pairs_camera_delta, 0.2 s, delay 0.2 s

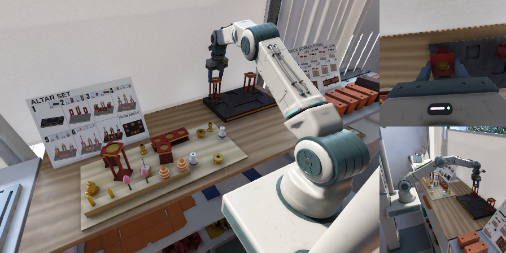R 143 -265 1054, -1 71 70, 91 -29 30, 55. Base. Camera 587, -6 -80 -60

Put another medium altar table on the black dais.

position x=+0 y=+5 z=+4 rotation rx=+0.1 ry=+0.0 rz=+0.0 grip=-5 | base forward=+0 left=+0 turn_left=+0.0
